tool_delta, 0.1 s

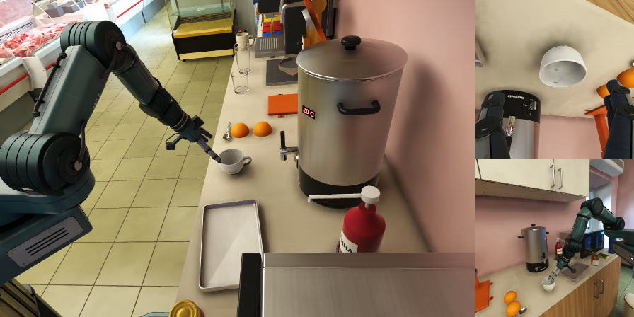R -150 543 739, 49 85 17, -33 0 94, 106, tips 0 -63 122, 10 62 123, -10 62 123. Camera 672, -8 63 78, 99 13 0

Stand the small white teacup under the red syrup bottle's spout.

R503515514500497501500
